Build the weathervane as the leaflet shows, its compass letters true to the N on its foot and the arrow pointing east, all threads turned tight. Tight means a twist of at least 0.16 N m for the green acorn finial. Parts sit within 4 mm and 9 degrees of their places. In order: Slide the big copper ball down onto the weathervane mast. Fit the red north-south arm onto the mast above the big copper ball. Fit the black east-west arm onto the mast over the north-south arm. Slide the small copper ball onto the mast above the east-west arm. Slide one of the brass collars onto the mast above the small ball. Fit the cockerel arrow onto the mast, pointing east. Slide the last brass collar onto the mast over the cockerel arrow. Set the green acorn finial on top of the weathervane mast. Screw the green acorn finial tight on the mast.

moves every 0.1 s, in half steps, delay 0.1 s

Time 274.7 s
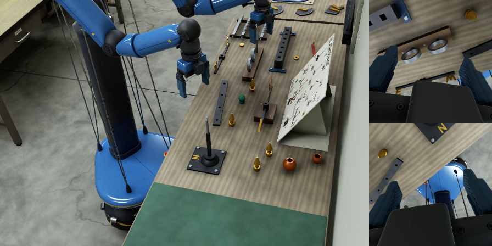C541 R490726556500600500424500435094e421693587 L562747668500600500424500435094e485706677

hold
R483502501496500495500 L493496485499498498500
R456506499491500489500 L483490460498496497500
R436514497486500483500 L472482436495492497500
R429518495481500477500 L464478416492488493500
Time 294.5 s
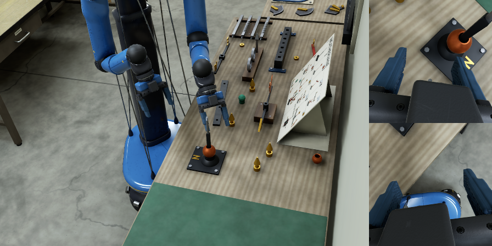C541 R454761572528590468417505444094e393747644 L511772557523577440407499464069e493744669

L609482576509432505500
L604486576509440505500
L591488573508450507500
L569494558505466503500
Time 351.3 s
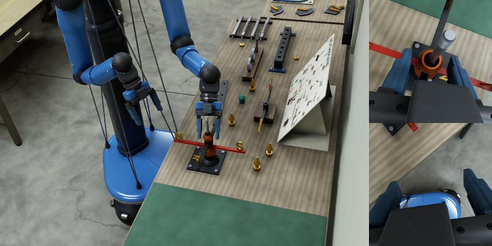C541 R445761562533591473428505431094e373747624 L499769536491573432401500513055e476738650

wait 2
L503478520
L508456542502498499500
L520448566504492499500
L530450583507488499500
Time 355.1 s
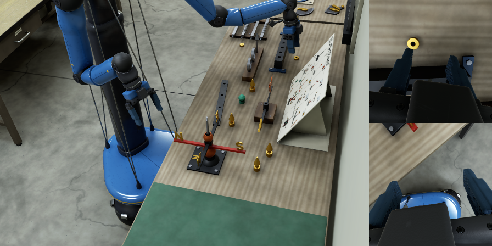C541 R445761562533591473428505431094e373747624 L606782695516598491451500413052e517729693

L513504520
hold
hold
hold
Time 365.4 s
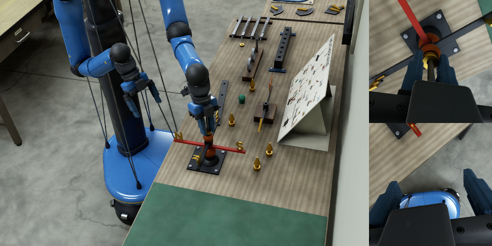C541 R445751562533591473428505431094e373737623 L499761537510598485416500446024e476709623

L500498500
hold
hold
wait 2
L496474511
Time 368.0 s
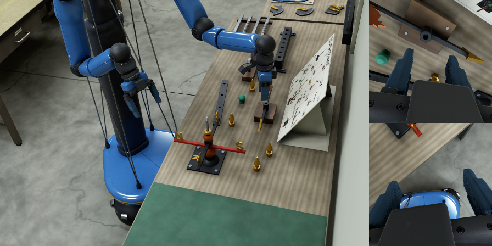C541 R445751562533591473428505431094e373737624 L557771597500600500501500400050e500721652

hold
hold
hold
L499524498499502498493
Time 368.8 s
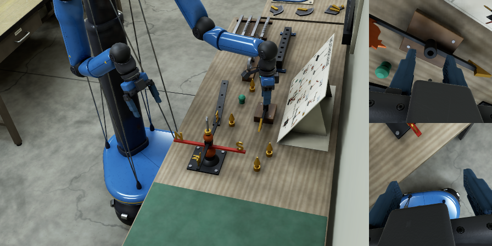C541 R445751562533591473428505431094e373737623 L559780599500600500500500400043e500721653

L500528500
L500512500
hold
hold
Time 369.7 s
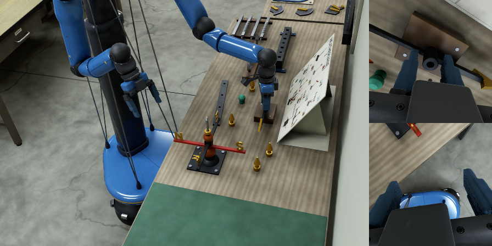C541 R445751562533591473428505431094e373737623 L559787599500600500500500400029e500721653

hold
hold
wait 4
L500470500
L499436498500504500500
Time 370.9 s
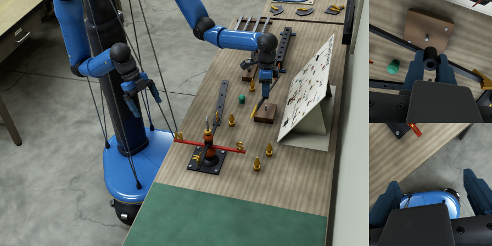C541 R445751562532591473428505431094e373737623 L558766596500600500473500404021e501720652

L471424438500584500500
L466438435500584500500
L460450434500582500500
L456456435500582500500
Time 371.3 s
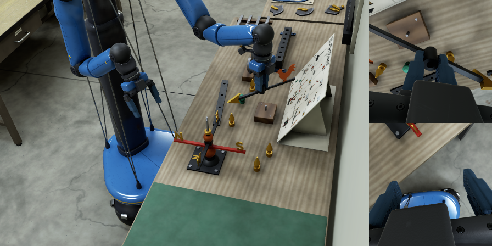C541 R445751562532591473428505431094e373737623 L552750583500600500421500439021e502715643

L453462438500584500500
L451468439498584501500
L449472439498582501500
L447474440500582500500
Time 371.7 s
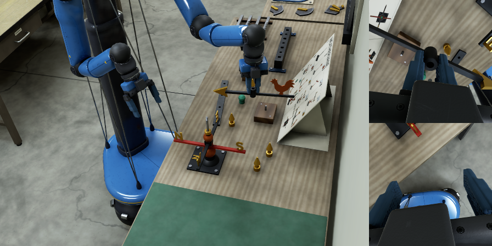C541 R445751562532591473428505431094e373737623 L541743569500600500400500499021e500709634

L443474441499584498500
L441474442499584498500
L437476443500584500500
L431478445500582500500
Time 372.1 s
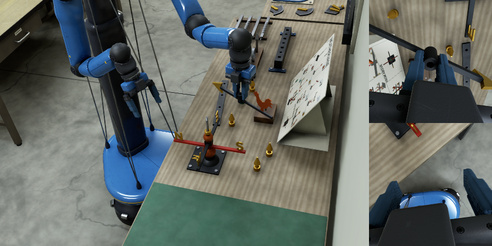C541 R445751562532591473428505431094e373737623 L529738556500600500419500559021e495704625

L424476443498582501500
L420476444498582501500
L415476450500578500500
L417478456500566500500
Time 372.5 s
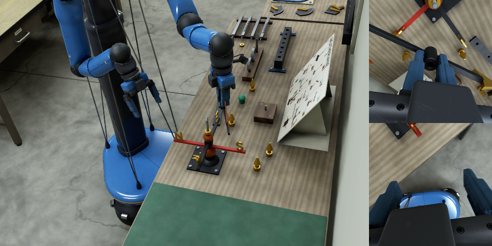C541 R445751562532591473428505431094e373737623 L512734543500600500470500595021e488697617

L433482467500544500500
L454486481500524500500
L478492492500510500500
L494494499
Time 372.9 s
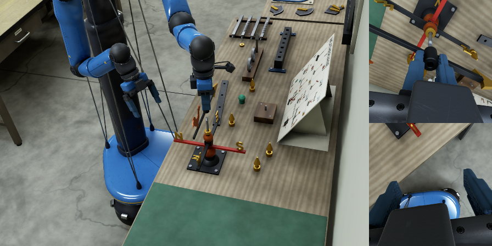C541 R445751562533591473428505431094e373737623 L499731537500600500499500600021e481693612

hold
hold
L501516502498500501500
L504532502
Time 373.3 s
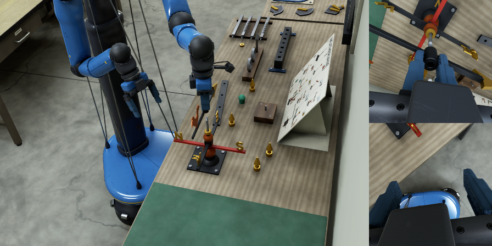C541 R445751562532591473428505431094e373737623 L499731537500600500499500600021e480693612

L504532502
L503526500
L500532503
L500540503
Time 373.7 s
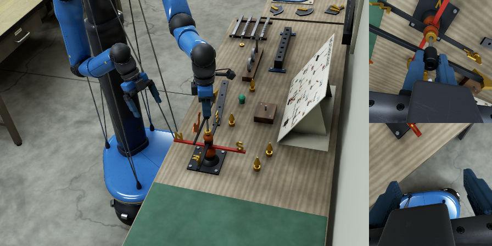C541 R445751562532591473428505431094e373737623 L500739537499600500499500600021e481695613

L498552501
L500558500
L500548503
L500530503
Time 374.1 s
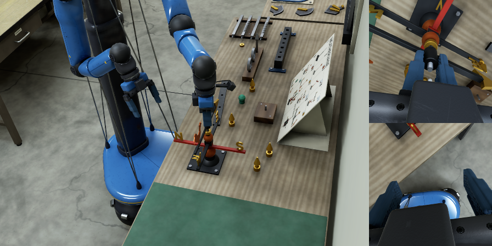C541 R445751562532591473428505431094e373737623 L500751537499600500499500600021e480697615

L498512501
hold
hold
L500500503501502502520
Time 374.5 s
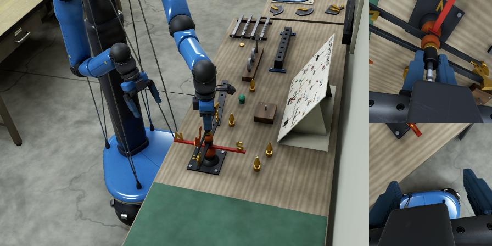C541 R445751562533591473428505431094e373737623 L499754537499600500499500600021e480697615

hold
L500500500500500500500
hold
hold
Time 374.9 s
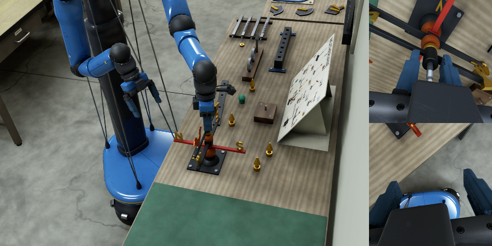C541 R445751562533591473428505431094e373737623 L499754537499600500500500600039e480697615

hold
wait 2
L504470502
L513442507
L541434519497496500500
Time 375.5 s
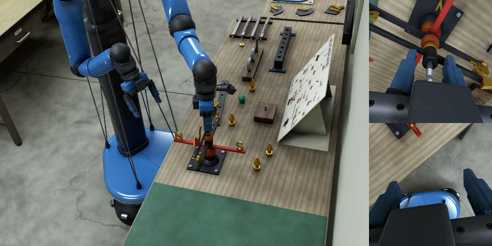C541 R445751562533591473428505431094e373737624 L500751537499600500500500600041e481697615

L566442535494492499500
L578460553492488499500
L581478566490484497500
L574494580488480497500
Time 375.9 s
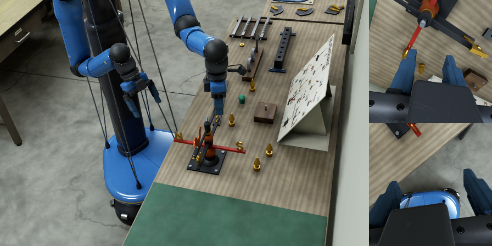C541 R445751562533591473428505431094e373737623 L512739544500600495494505600041e486701620

L563502588485480497500
L552510594483480495500
L544514598482478494500
L537518598482478494500
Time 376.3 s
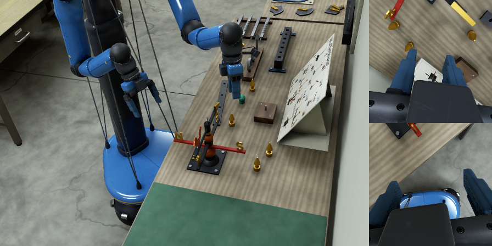C541 R445751562533591473428505431094e373737623 L526739563504599484480516597041e490716636

L531520600482476494500
L527522601482476494500
L523522602485476494500
L517522604486474496500
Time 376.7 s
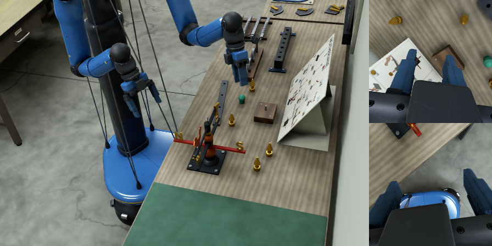C541 R445751562533591473428505431094e373737623 L534743585512595471464531588041e485729657

L514524604486474496511
L512524605489474496500
L511524607490474497500
L509526608493474498500
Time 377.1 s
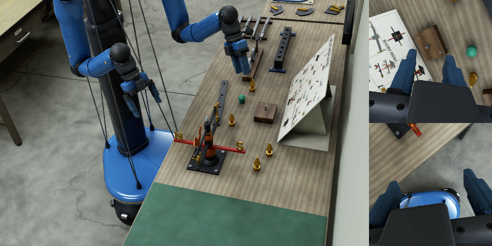C541 R445751562533591473428505431094e373737623 L537748608522591465449541576041e475736676

L509528608497474500500
L506528607500474503500
L506528607501474504500
L506528610505476506500
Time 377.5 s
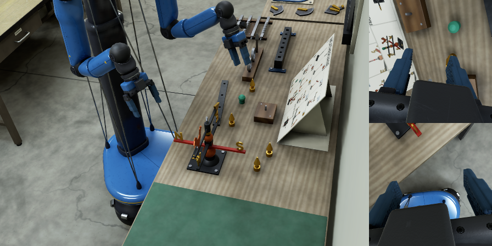C541 R445751562533591473428505431094e373737623 L539754632528590466435544562052e461738689

L504530612506476508500
L504530612507476512500
L506530610508478514500
L506532610510478515500
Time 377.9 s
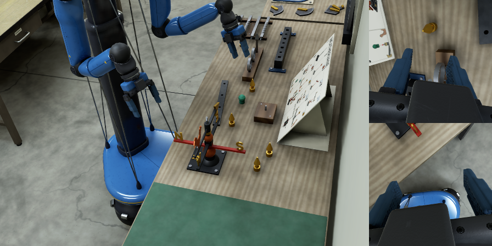C541 R445751562533591473428505431094e373737623 L540760657528592474422538550052e452737691

L504532612511480520500
L506532610509482521500
L506532610506482521500
L506530610505484522500
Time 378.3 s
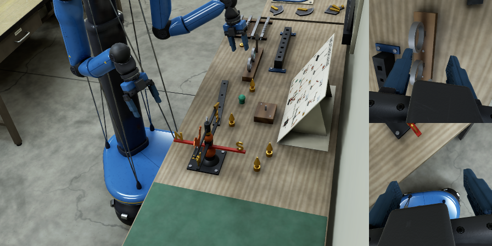C541 R445751562533591473428505431094e373737623 L540767681519597483411524539052e454738688

L508528609502486522500
L512530608501492520500
L513530607501496517500
L515528608500500516500
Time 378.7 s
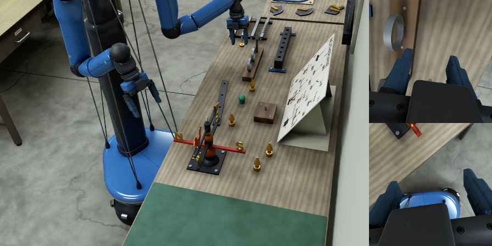C541 R445751562533591473428505431094e373737624 L542774704505599485405510530052e465738689

L516528607500502513500
L520528602499502508500
L521524593499500506500
L516518574501500504500
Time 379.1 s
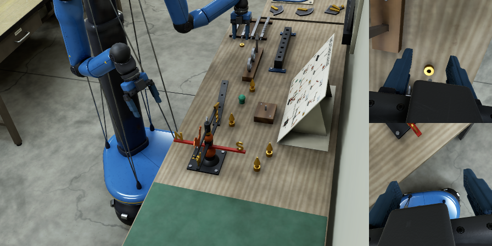C541 R445751562533591473428505431094e373737624 L545781727497599483405502530052e478736698

L511512550
L507504525
hold
hold
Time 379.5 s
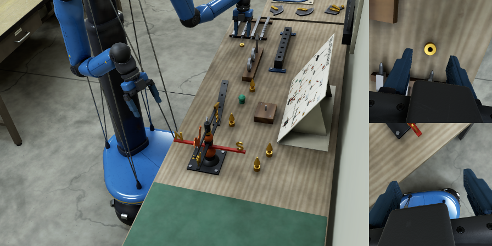C541 R445751562533591473428505431094e373737624 L547784739495598483405500530052e485734704

hold
L499524498500500500492
L498548497
L496556498
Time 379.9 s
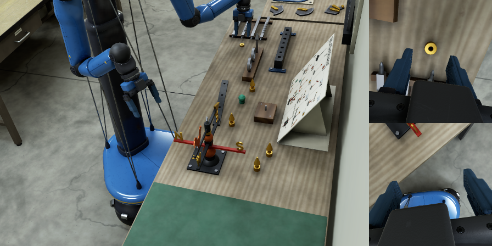C541 R445751562533591473428505431094e373737623 L547785739495598483405500530052e484734704

L497554500
L500542500
L500528500502500499500
L500512500
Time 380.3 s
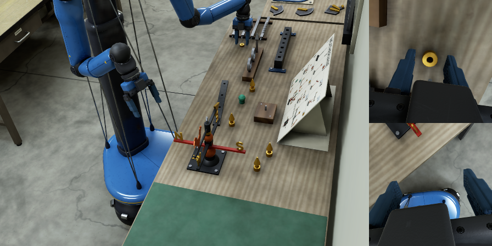C541 R445751562533591473428505431094e373737623 L547797738494598483405500530044e484734703

hold
hold
L500500500500500500460
L500500500500500500460
L500500500500500500460
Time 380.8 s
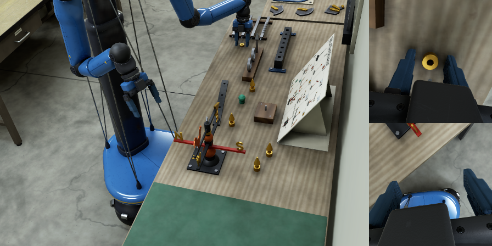C541 R445751562533591473428505431094e373737623 L547798738495599484405500530044e484734703

L500500500500500500462
hold
hold
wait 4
L500470497
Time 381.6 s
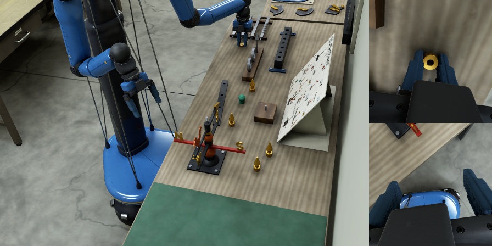C541 R445751562533591473428505431094e373737623 L547799738495599484405500530023e484734703

L501440489
L501424466500500497500
L501420440502500496500
L502428422502500496500
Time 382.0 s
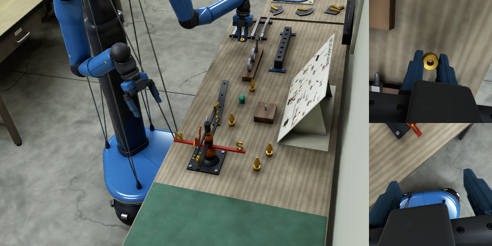C541 R445751562532591473428505431094e373737623 L547788735496599484405501530023e482735701

L502442409501500494500
L498452402500498490500
L499458399500498487500
L497464397499498486500
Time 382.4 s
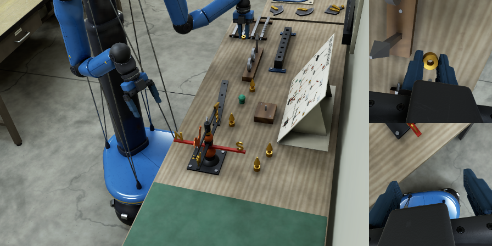C541 R445751562532591473428505431094e373737623 L547774716501599486405505530023e475737694

L495468394496498485500
L494472393493498485500
L494474393493500485500
L492474391492500486500
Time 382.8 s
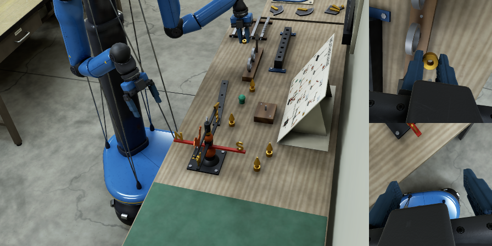C541 R445751562532591473428505431094e373737623 L546767693512598485405516528023e466738689

L490474391490498487500
L487476390487498490500
L486478389485498491500
L484480390485498494500
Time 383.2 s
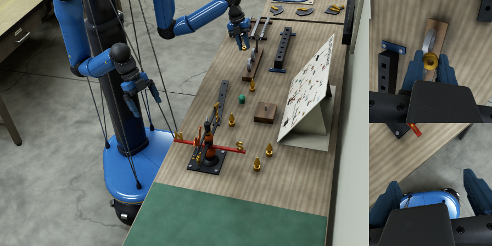C541 R445751562532591473428505431094e373737623 L544762670522595480407526526023e459738688

L481480390485500497500
L478480389486500501500
L478480389487500503500
L477480391489502506500
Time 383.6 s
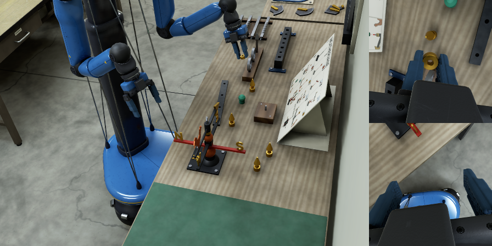C541 R445751562532591473428505431094e373737623 L540757646524593471407531522023e459738689

L472480392491502507500
L471480393493502511500
L471482393496504511500
L469482394499504511500
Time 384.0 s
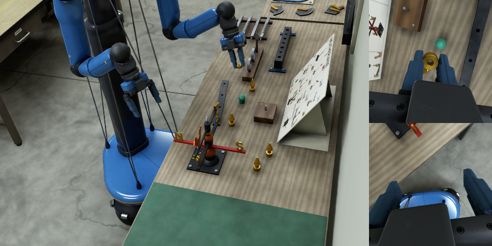C541 R445751562532591473428505431094e373737623 L534753623519592465406528521023e466738685

L467482394500504513500
L465482395503504513500
L465482398507504512500
L462482400509506511500
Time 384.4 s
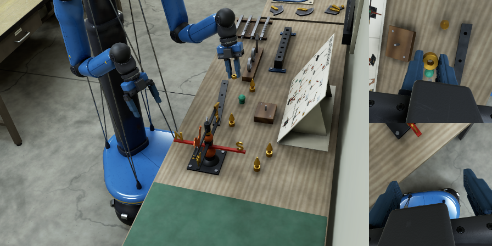C541 R445751562532591473428505431094e373737623 L527750600510593466405519524023e476735672

L462480400509504511500
L460480402510504510500
L458480403510504510500
L460480404509502508500
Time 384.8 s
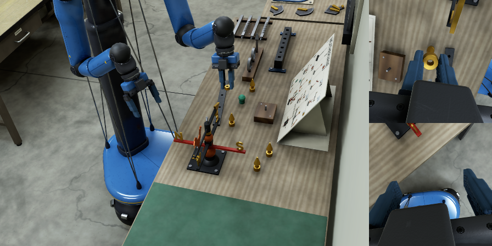C541 R445751562532591473428505431094e373737623 L519746578501596473404509528023e482729654

L458480406509502505500
L455478405508502504500
L455478405505502503500
L456478410504500502500
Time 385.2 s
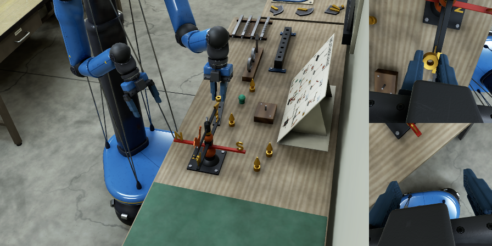C541 R445751562532591473428505431094e373737623 L509742557496598481405502530023e484718635

L459480420504500502500
L467484439
L478488459
L489494480
